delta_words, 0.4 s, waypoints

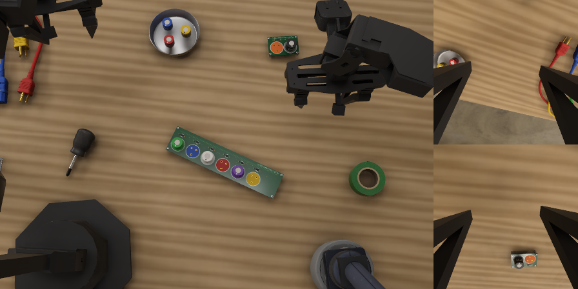R 179 739 258, -2 100 -6, -100 -2 -7, 66. L -228 641 333, 4 100 -4, -99 3 -15, 66. Camera 849, 0 97 24, 100 0 0

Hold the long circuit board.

L right 6 down 2 near 4 cw 4
